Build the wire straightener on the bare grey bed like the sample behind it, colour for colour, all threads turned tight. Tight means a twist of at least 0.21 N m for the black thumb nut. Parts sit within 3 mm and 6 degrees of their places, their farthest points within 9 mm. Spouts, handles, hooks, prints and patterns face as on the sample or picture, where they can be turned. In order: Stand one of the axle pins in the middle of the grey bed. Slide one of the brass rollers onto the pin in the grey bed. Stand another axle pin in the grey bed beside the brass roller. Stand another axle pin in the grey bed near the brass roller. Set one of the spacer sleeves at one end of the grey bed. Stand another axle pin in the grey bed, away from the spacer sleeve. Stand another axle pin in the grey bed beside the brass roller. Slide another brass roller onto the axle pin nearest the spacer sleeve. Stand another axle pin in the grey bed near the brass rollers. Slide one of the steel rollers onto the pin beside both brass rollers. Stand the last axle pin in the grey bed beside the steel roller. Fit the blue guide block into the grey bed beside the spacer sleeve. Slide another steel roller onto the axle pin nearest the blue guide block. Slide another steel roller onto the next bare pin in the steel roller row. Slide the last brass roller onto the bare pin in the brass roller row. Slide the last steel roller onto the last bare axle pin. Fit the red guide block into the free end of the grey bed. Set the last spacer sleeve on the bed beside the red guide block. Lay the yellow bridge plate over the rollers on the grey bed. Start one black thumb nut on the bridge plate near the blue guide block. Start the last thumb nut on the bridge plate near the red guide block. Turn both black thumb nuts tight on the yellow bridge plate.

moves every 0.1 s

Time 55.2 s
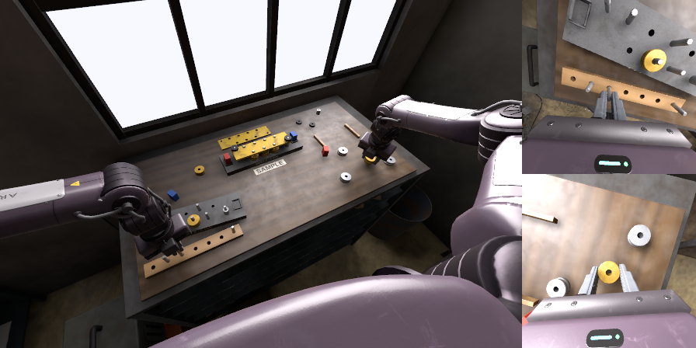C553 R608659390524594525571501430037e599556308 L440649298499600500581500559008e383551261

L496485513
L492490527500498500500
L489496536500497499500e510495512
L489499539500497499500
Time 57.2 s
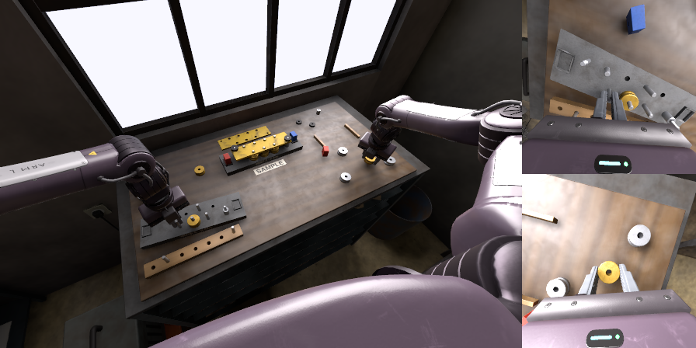C553 R608659390524594525571501430037e599556308 L434652319500600500578500562008e389551268

hold
hold
L499500499500500500511
hold
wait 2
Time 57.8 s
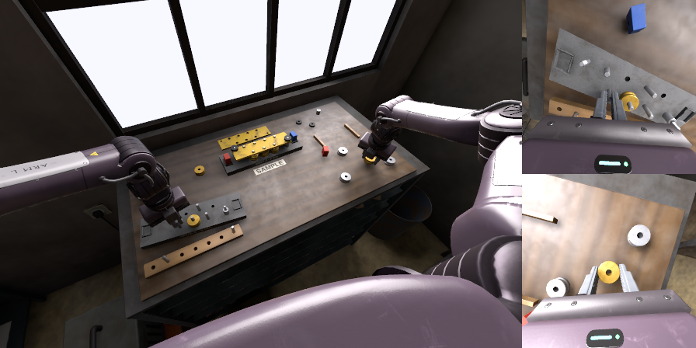C553 R608659390524594525571501430037e599556308 L434652319500600499578500562012e390552268

hold
hold
R499495498 L500498498
R495486496500496500500 L500490498
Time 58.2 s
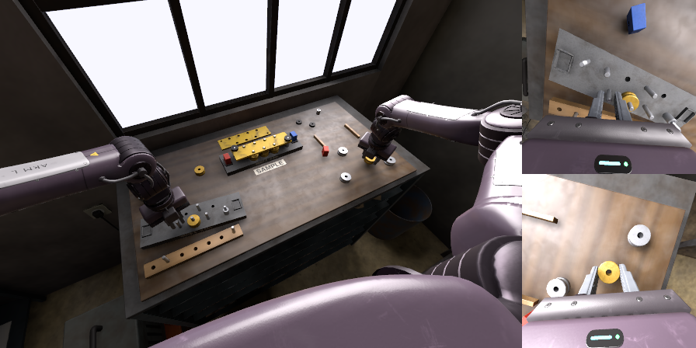C553 R608659390524594525571500430037e599555308 L434652319500600499578500562019e390552268

R489477494500491500500 L498482498501500500504
R477472490500486500500 L493483493
R465471485500483500500 L486487488500499500500
R457476482500482500500 L479492483
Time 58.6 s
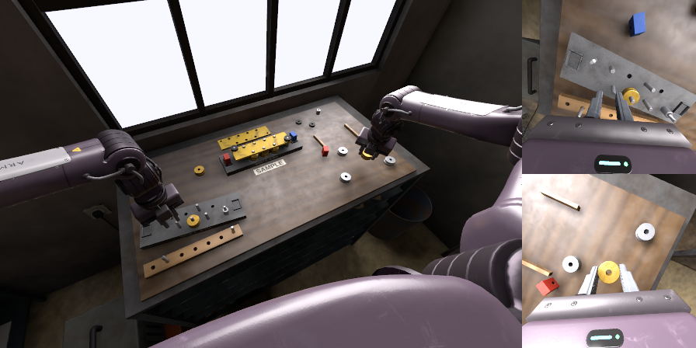C553 R598648386518594529584500446037e606551301 L431646316500600500578500563023e386548264

R454482481500482500500 L474495480500498500500
R453488480500482500500 L472496479e483495476
R452492479500481500500 L472497479500499500500e485494476
R452495480500481500500 L473497479500499500500
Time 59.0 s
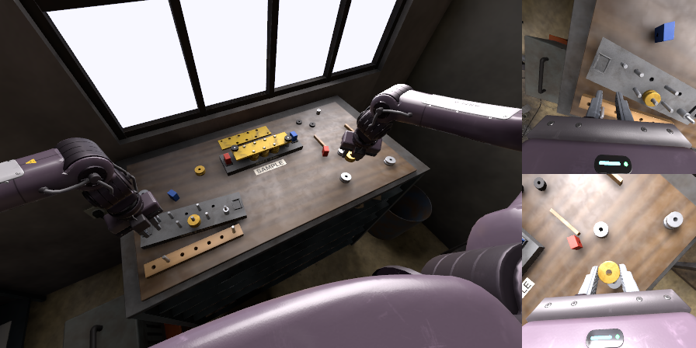C552 R578642378510594533596500472037e610550297 L420644308500600500576500565023e379546253

R452498480500482500500 L473497479500498500500
R452499479500482500500 L472498479500498500500
R452498479500482500500 L472498479
R451498479500481500500e489495512 L475498481500499500500
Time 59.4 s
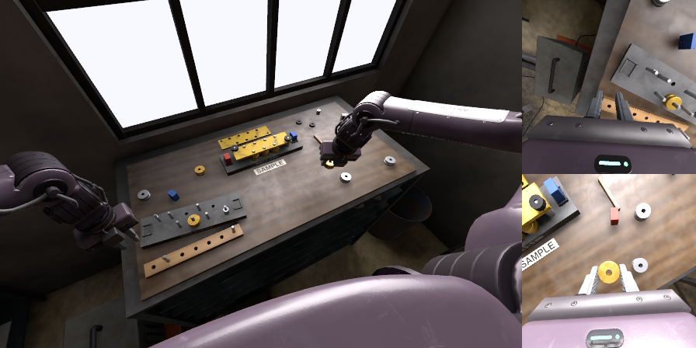C552 R556642370500594535600500500037e608550299 L408643299500600500575500566023e372546240

R451499479500481500500 L480499483
R452499479500482501500 L485499488499499500500
R453499479500482501500 L490499492
R453499479500482500500 L495499496500499500500
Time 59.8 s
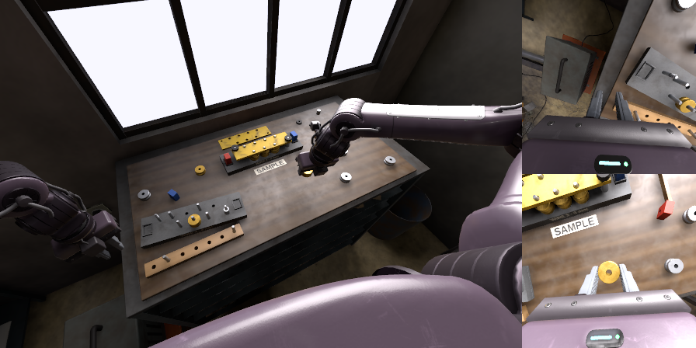C552 R535642361490594533596500528037e603548306 L401642294501600500574500567023e371547232

R453499479500482500500 L499500498
R453499479500481500500e475496520
R452498479500481500500e471495521
R453498478500482500500e471496519
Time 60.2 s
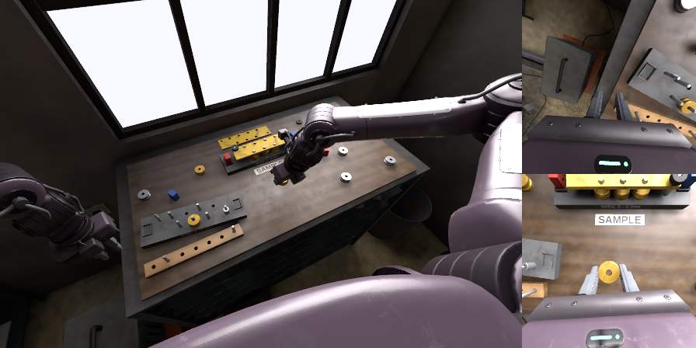C552 R513642352482594529584499555037e592547314 L400643294500600500574500568023e370547232

R453499477500482501500e470500518
R453499478500481501500e468501517
R453498479500481500500e464498516
R454498478500482500500 L501499499
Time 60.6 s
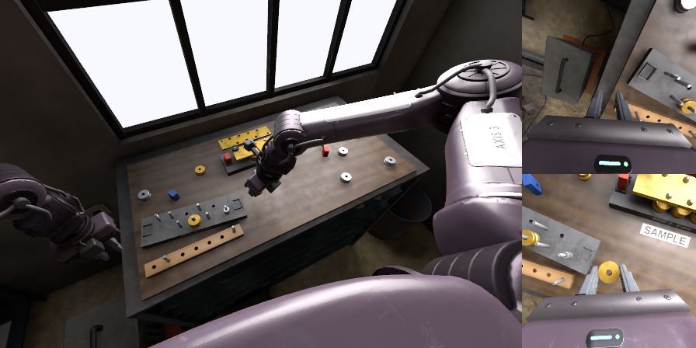C552 R492642343474594523565500576037e578546322 L401643294500600500574500568023e371547232

R454499478500482500500
R454499478500482501500
R454499478500482501500
R456499479500482500500
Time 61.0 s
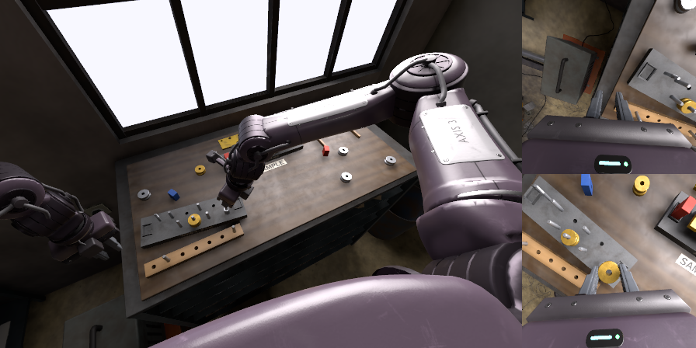C552 R471642333469594514541500591037e561547326 L401642294501600500573500568023e371547232

R459500479500483500500e459499503
R469504484500487501500
R481506490500491501500
R492504495500495501500
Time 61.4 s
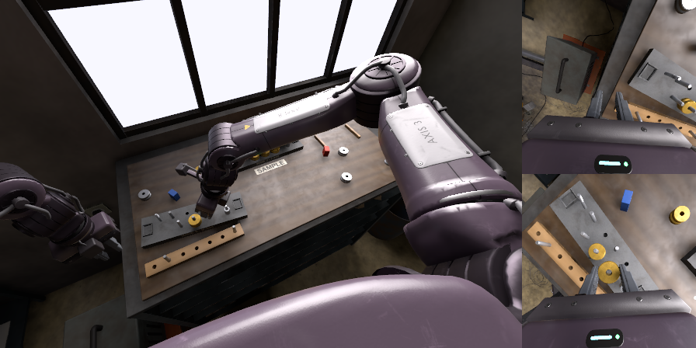C552 R457644326467594507521500598037e548548327 L401643294501600500573500568023e371547232

hold
hold
hold
hold
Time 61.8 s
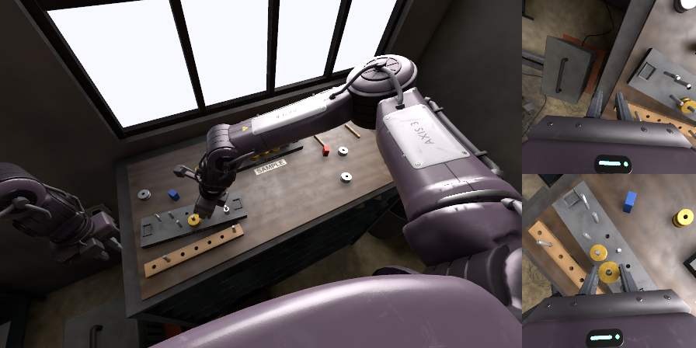C552 R456644326466594507520500598037e547548327 L401642294501600500574500568023e371547232

hold
R502499499
R503499500 L502498499
hold
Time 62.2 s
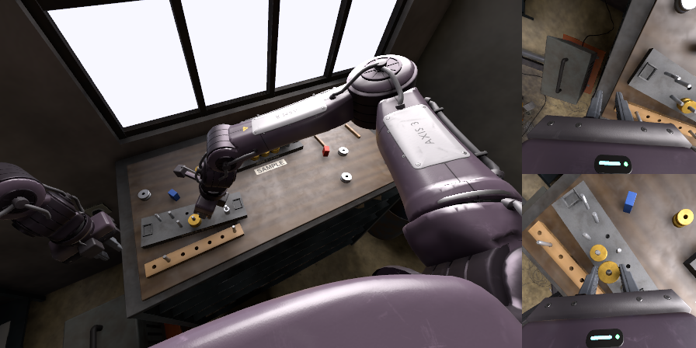C552 R456644326466594507520500598037e548548327 L401643294501600500573500568023e371547232

hold
hold
R501502499
R501505499500500499500
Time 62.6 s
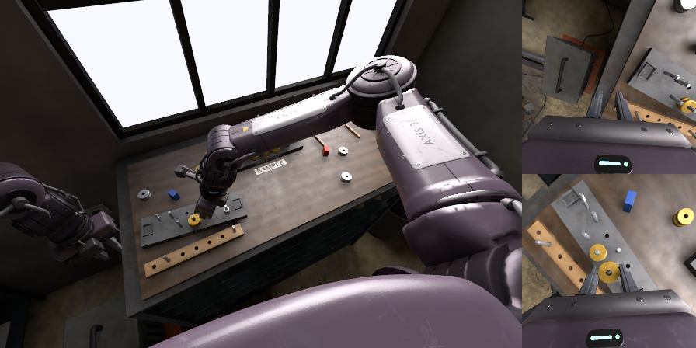C552 R456645326466594507520500598037e548548327 L401642294501600500574500568023e371547232

R501506499
R501507499
R502510499
R502513499
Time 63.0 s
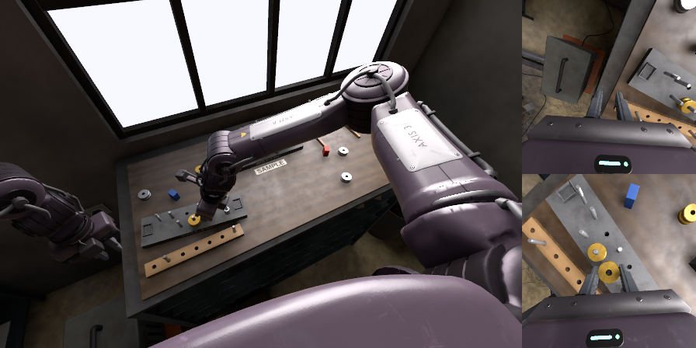C552 R456650326467594507520500598037e546551327 L401642294501600500573500568023e371547232

R502514499
R501513499
R501510499
R502506499
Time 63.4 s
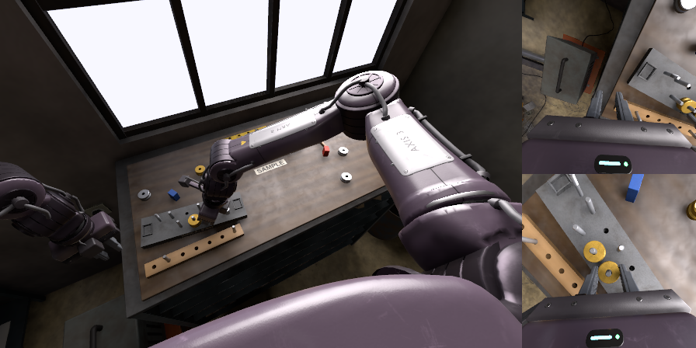C552 R456656326467594507520500598037e545554327 L401642294501600500574500568023e371547232

hold
R501499499
hold
hold
R501499499500500500511
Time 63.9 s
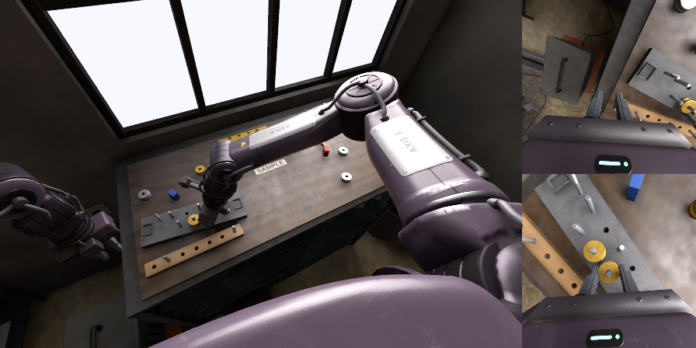C552 R456656326467594507520500598037e545555327 L401642294501600500574500568023e371547232

hold
hold
hold
hold
hold
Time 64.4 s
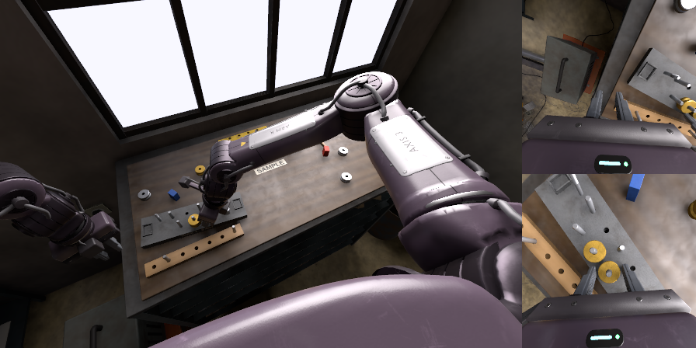C552 R456656326467594507520500598048e545555327 L401642294501600500573500568023e371547232

R502496500
R501489500500500501500
R501482499
R502476499
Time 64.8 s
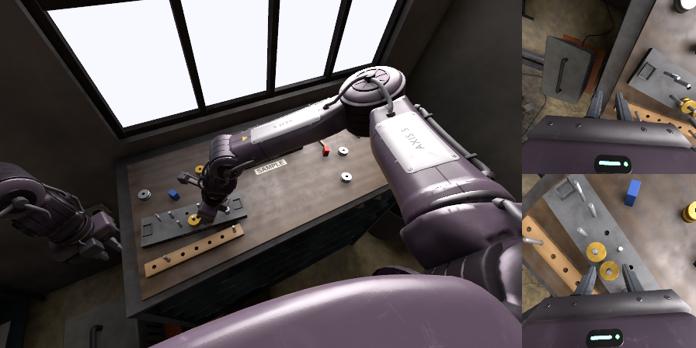C552 R456650326466594507520500598048e546552327 L401642294501600500574500568023e371547232

R508475503500501500504
R521479511500504500500
R533485519500506500500
R542492524500506500500e536492497
